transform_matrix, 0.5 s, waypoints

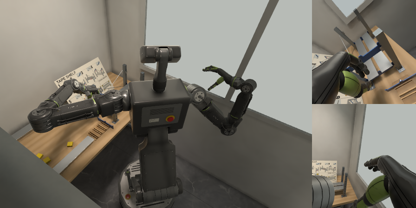R 117 -318 1246, 41 65 -64, 81 7 58, 96, tips 15 -12 123, 21 106 124, 4 106 125, -13 107 122, -28 104 102. L 302 343 998, 3 -6 -100, -69 72 -7, 15, tips 15 -31 124, 23 -62 125, 7 -62 125, -10 -40 66, -22 -39 59. Base. Camera -661 221 1863, 69 -22 -69, -23 -97 8
right matrix: -0.417 0.813 0.406 0.117 0.759 0.066 0.648 -0.318 0.501 0.578 -0.644 1.246; gripper: 0.096; thumb: 0.015 -0.012 0.123; index: 0.021 0.106 0.124; middle: 0.004 0.106 0.125; ring: -0.013 0.107 0.122; little: -0.028 0.104 0.102
left matrix: -0.723 -0.690 0.032 0.302 -0.690 0.721 -0.065 0.343 0.021 -0.069 -0.997 0.998; gripper: 0.015; thumb: 0.015 -0.031 0.124; index: 0.023 -0.062 0.125; middle: 0.007 -0.062 0.125; ring: -0.010 -0.040 0.066; little: -0.022 -0.039 0.059
base: 0.000 0.000 0.000

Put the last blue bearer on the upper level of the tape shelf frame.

right matrix: -0.416 0.814 0.405 0.118 0.758 0.065 0.649 -0.318 0.503 0.577 -0.644 1.246
left matrix: -0.707 -0.708 0.001 0.260 -0.708 0.707 -0.005 0.297 0.002 -0.004 -1.000 0.843; index: 0.023 -0.061 0.125; middle: 0.007 -0.061 0.125; little: -0.021 -0.039 0.059
